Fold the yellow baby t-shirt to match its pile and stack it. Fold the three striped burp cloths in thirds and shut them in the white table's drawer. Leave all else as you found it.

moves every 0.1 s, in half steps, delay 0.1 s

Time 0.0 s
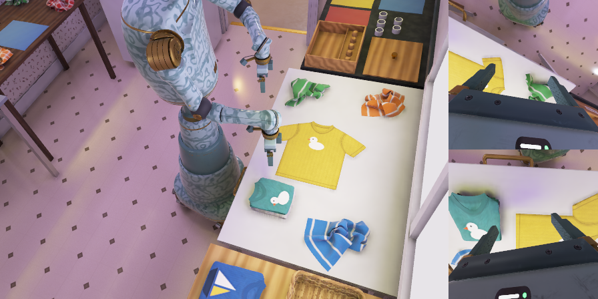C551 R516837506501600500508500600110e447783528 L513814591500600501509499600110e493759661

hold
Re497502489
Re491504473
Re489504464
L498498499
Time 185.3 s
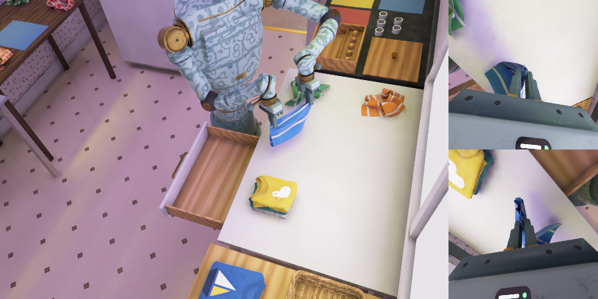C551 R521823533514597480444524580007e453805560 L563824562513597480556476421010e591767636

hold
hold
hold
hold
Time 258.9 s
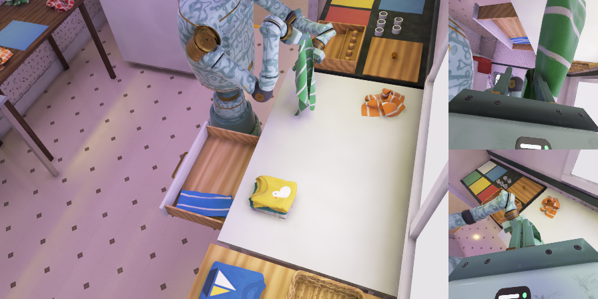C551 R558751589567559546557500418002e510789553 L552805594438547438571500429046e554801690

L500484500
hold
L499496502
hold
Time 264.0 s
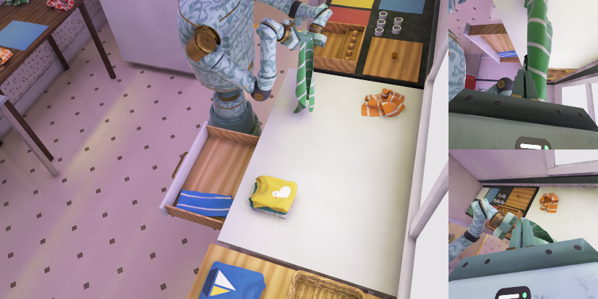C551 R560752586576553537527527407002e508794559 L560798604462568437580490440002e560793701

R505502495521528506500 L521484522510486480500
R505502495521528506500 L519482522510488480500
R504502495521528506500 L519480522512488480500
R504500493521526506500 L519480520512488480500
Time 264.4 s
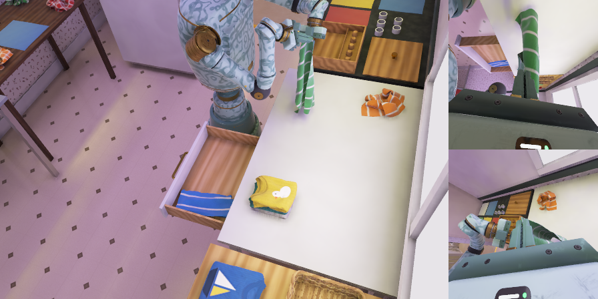C551 R562753585580552529507542409002e508796563 L565795609478577440583483447002e563787705

R504502493521526506500e499502498 L519480520512488480500
R504502493519528505500e497500489 L519478520510488480500
R504502495519528505500e497498487 L520478518510486480500
R504500495521526506500 L520476518511486482500
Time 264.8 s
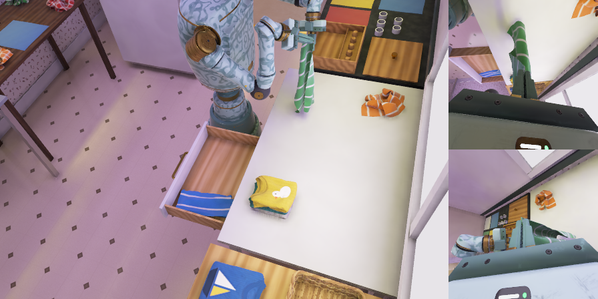C551 R563753584583551521487555417002e508796563 L569791613495584446585474453002e567780707

R504502493521526506500e501496488 L518476517511488482500
R504502493521526506500e503492482 L519476516512488480500
R504502493521526506500e503490476 L519476514512486480500
R504500493521528506500e503486474 L519474514512486480500
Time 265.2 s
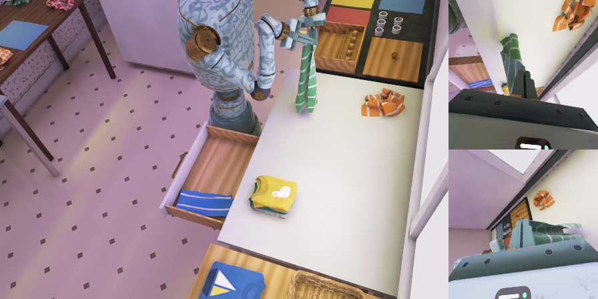C551 R564754582584553512467567433002e508795559 L574785617514588454584465460002e571770706

R504500495521528506500e504482472 L517472515510488480500
R504500495521526506500e505480468 L517472515510488480500
R504502495521526506500e506478464 L517472513512488480500
R504502493521526506500 L518470509512486480500
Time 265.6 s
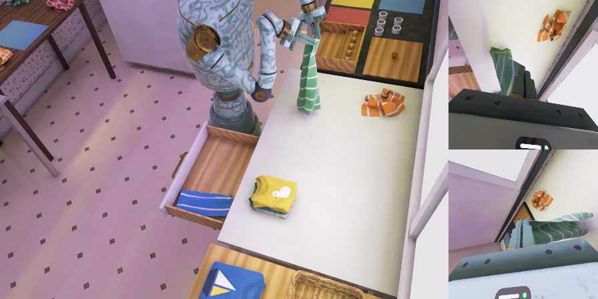C551 R565754581583555504454573450002e509792555 L578780620529588462583457464002e573764706

R504500493521526506500 L516470509512486480500
R504500493522526504500 L514468508512488480500
R504502495522528504500 L515468506512488480500
R504502495521528506500 L515468504510486480500
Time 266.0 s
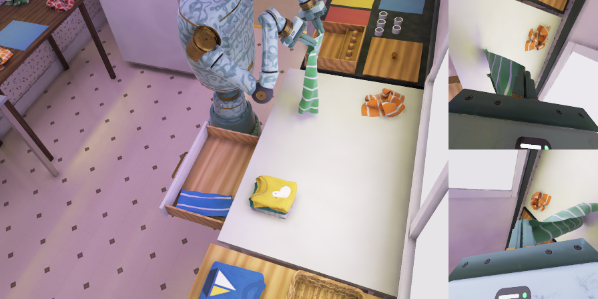C551 R566755580581558497443577472002e510785546 L581774622545585473579448467002e576753702

R504500493521526506500 L514468502510486480500
R504500493523526506500 L514466502512488480500
R503502497523526506500 L513466504512488480500
R504502495521526506500 L515464504512488480500
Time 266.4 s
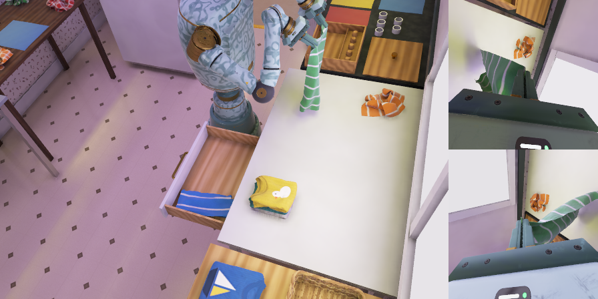C551 R567756578577563490437577496002e511776539 L585767623559579485573439470002e577741697

R504500495521526506500 L514464502510488480500
R504500495521526506500 L512464501509488482500e487430478
R503500497517520505500 L510472501508490486500e486438482
R501500498512514503500 L506480502507492490500e489456487
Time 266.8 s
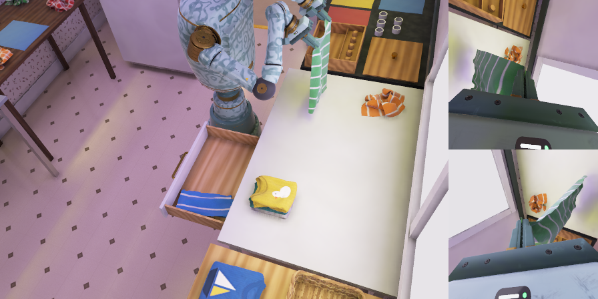C551 R568756577572568486435573520002e512768535 L588759623571570496567431471002e576728693

L502490501e494478492
R500500500502502501500 L502494501
hold
R498498499
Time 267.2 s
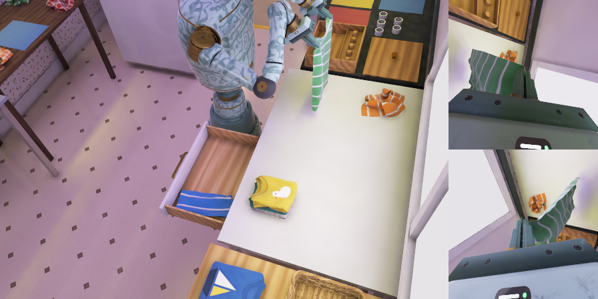C551 R569756577570570485435570528002e512766534 L589757623574567501565429471002e574722691

hold
hold
hold
hold
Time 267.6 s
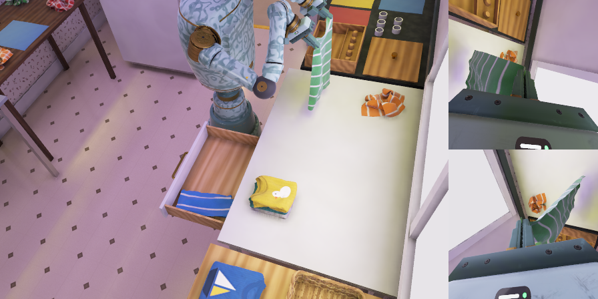C551 R568756576570570485435570528002e512766534 L589757623574567501565429471002e574722691

hold
hold
hold
hold
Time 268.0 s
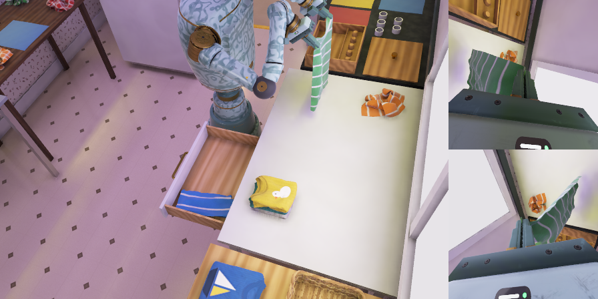C551 R568756576570570485435570528002e512766534 L589757623574567501565429471002e574722691

hold
hold
hold
hold
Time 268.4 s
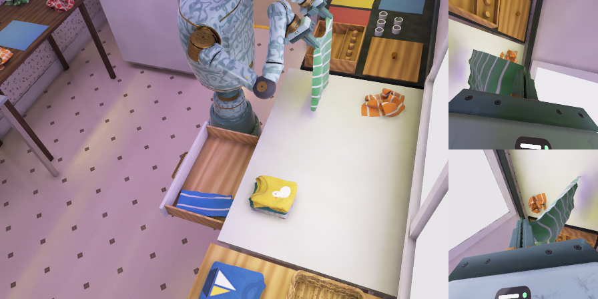C551 R568756576570570485435570528002e512766534 L589757623574567501565429471002e574722691

hold
hold
hold
hold
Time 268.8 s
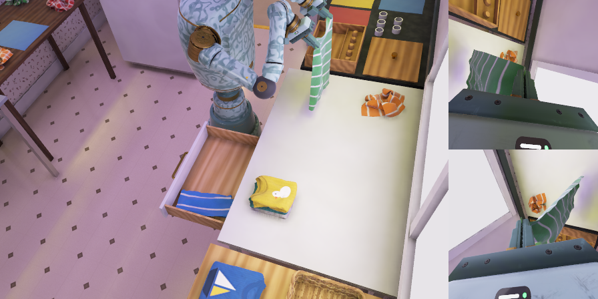C551 R568756576570570485435570528002e512766534 L589757623574567501565429471002e574722691

hold
hold
hold
hold
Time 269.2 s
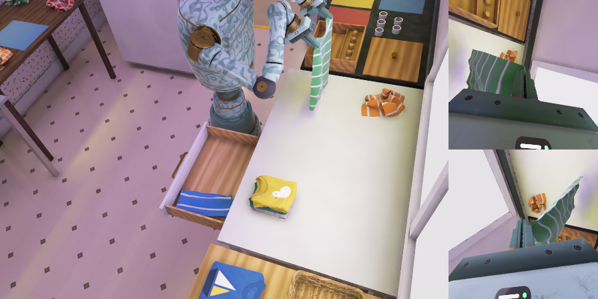C551 R568756576570570485435570528002e512766534 L589757623574567501565429471002e574722691

hold
hold
hold
hold
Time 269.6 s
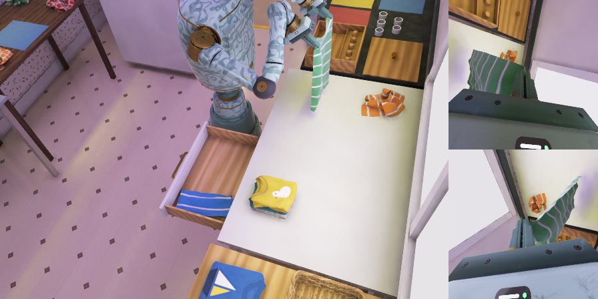C551 R568756576570570485435570528002e512766534 L589757623574567501565429471002e574722691

R501500504498504501500 L501498504
R502498507495508503500 L505498512500498500500
R502498509491510502500 L507500521502496499500
R502498509489512503500 L508500523
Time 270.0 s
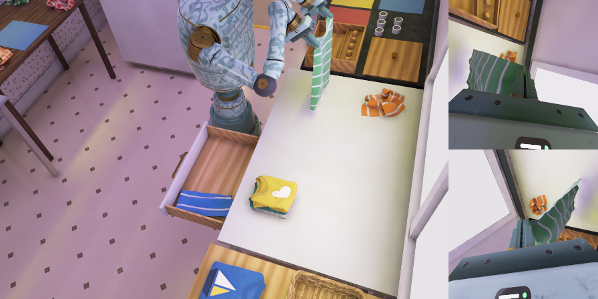C551 R569756577568570480435571529002e513763534 L590757625574567502565429472002e574722692

R502498507491510504500 L507498519502498499500
R501498504495508503500 L506498514
R499498504498504501500
hold
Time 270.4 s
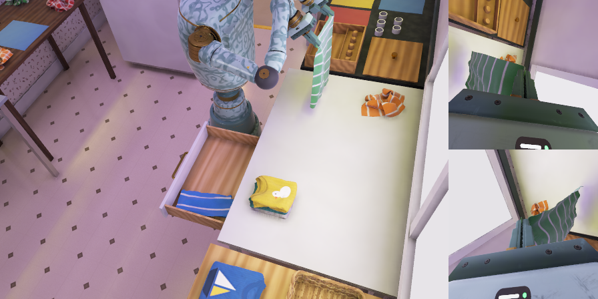C551 R569756578565570471436571529002e514753534 L591757629574567504565429472002e574722695

hold
L500500500
R500500500
hold
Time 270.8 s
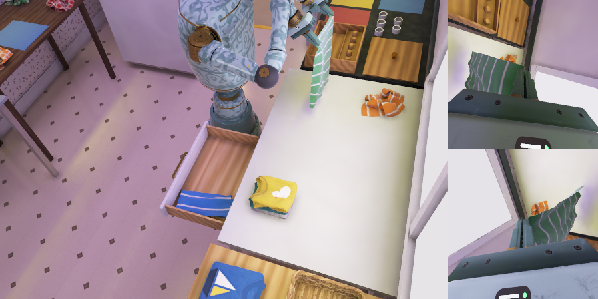C551 R569756579565570471436571529002e515752534 L592757628574567504565429472002e574722695

B500500497
B501500491
B501500483
B502501475
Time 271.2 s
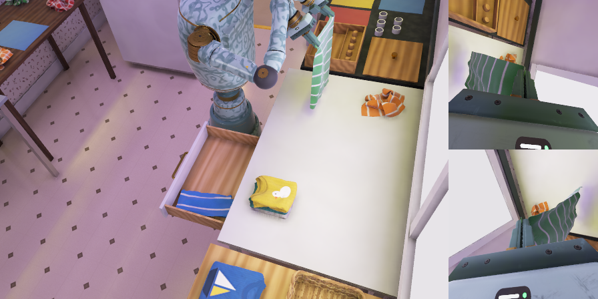C551 R569756577564570470436571530002e514752533 L592757626575567503564429471002e575722694

B502501468
B503501462
B503500455
L498498499 B504500448
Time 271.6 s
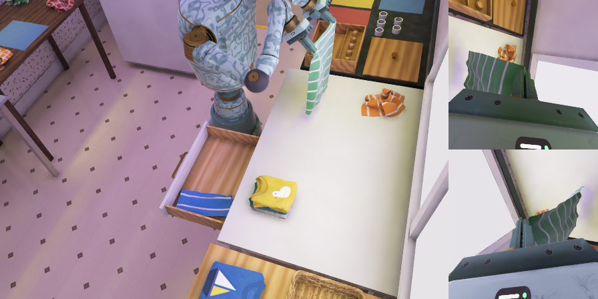C551 R563756567561570464440571536002e505752529 L591757614574567495561429464002e580722684

B504501442
B504501437
B505501433
B505501428
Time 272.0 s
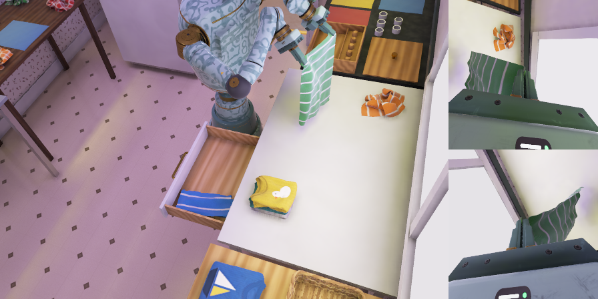C551 R551756550554570454447571546002e488752523 L586757591572567482554429454002e588722664

B505501424
B506501420
B506501418
B506501416
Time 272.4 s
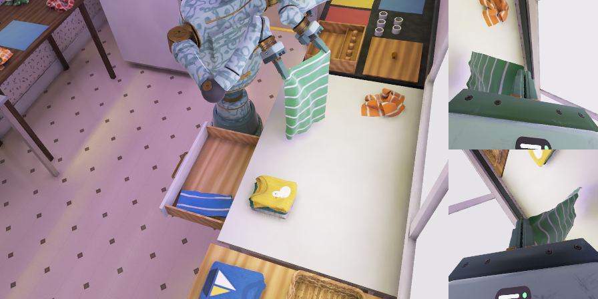C551 R531756532542570443459571557002e464752520 L575757564567567466542429443002e593722635

B506501415
B506501414
B506501414
B506501415
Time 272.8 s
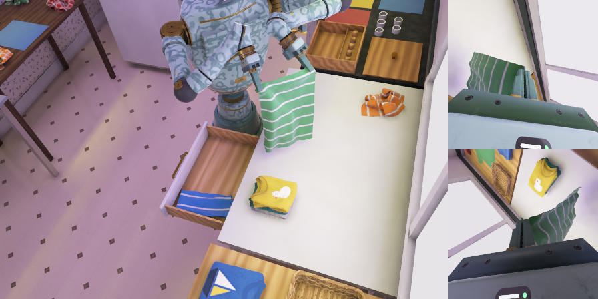C551 R504756518526570434474571566002e437752523 L555757538556567451527429434002e590722602

B506501416
B506501418
B506501420
B506501424
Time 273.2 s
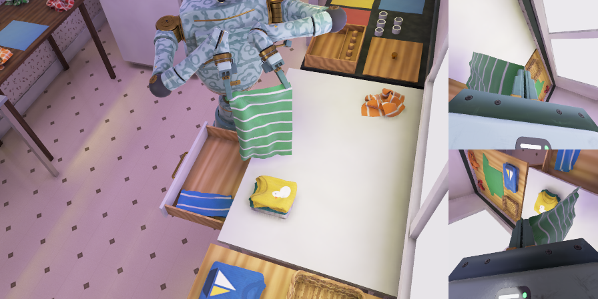C551 R473756511507570429493571570002e407752536 L527757516540567437508429430002e577722565

B505501428
B505501432
B504501436
B504501442
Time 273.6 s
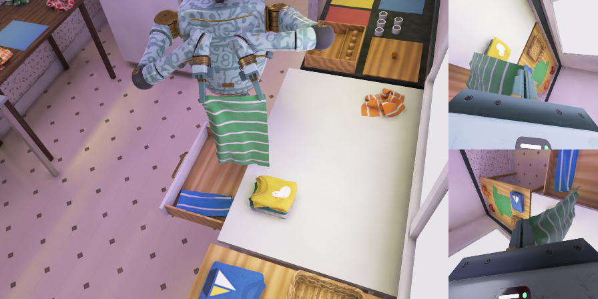C551 R451756511494570429506571570002e393752546 L506757507528567431495429430002e565722548

B504501448
B503500455
B503500461
B502501468
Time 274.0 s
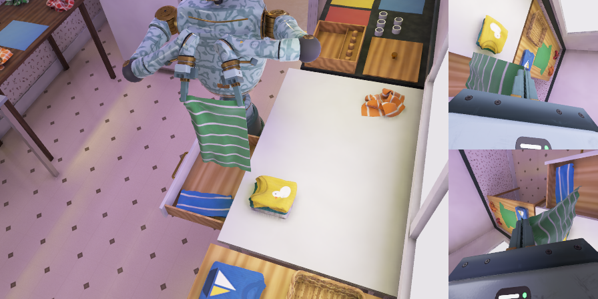C551 R434756514484570431516571569002e381752558 L487757501518567428484429431002e551722533

B502501475
B501500482
B501500490
hold
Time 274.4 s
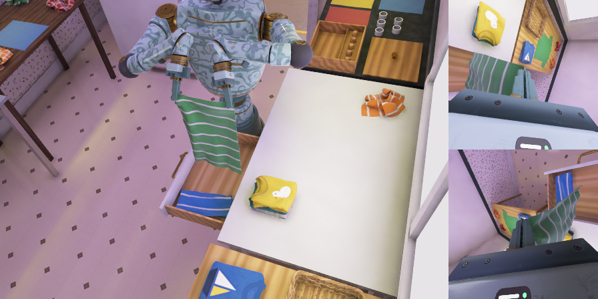C551 R427756516479570432521571567002e376752565 L479757500513567426480429432002e544722526

hold
hold
hold
hold
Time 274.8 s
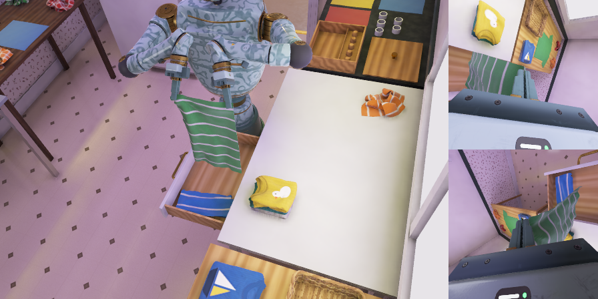C551 R427756516479570432521571567002e375752565 L479757500513567426480429432002e543722525

hold
hold
hold
hold
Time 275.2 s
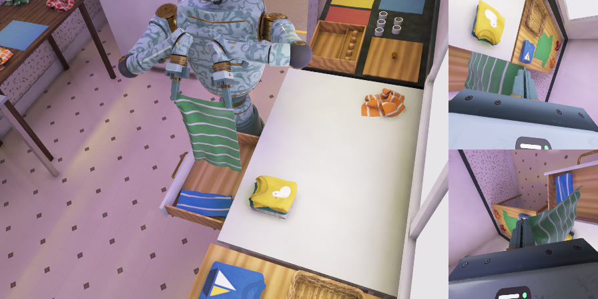C551 R426756516479570432521571567002e375752565 L479757500513567426480429432002e543722525

hold
hold
hold
hold
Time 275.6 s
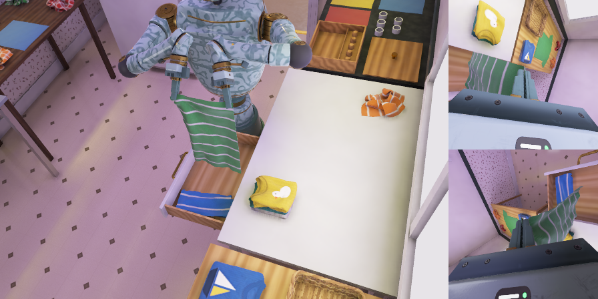C551 R426756516479570432521571567002e375752565 L479757500513567426480429432002e543722525

hold
hold
hold
hold
